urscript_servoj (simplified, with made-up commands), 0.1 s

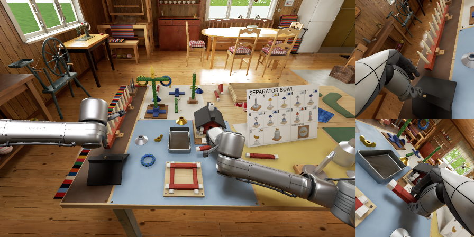R joints 40 45 -61 114 9 -73 64, 655 -161 79, 23 -11 -97, 96 19 21, 13, tips 16 36 134, 25 65 135, 7 64 136, -11 47 60. L joints 72 69 -86 124 50 -89 120, 614 315 154, -4 0 -100, -71 -70 3, 27, tips 15 -29 134, 26 -72 136, 7 -73 135, -11 -44 71. Torso joints 713. Base. Head 0 38. Camera 142 0 645, 79 0 -62, 0 -100 0
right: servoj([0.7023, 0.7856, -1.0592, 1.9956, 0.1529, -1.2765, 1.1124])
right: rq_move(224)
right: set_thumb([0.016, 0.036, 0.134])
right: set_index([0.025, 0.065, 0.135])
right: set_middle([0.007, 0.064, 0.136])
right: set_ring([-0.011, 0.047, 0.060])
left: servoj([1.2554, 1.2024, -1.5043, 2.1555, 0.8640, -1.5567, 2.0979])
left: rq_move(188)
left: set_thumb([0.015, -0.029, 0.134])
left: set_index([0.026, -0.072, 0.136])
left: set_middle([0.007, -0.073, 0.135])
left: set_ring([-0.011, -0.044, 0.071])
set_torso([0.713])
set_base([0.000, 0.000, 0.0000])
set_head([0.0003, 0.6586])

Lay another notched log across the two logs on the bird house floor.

right: servoj([0.6921, 0.8392, -1.0689, 2.0397, 0.1972, -1.1467, 1.0237])
right: rq_move(255)
right: set_thumb([0.018, 0.057, 0.127])
right: set_index([0.024, 0.055, 0.131])
right: set_middle([0.006, 0.053, 0.131])
left: rq_move(187)
left: set_thumb([0.015, -0.028, 0.134])
left: set_middle([0.007, -0.072, 0.135])
left: set_ring([-0.011, -0.043, 0.071])
set_base([0.000, 0.000, -0.0001])
set_head([-0.0014, 0.6589])
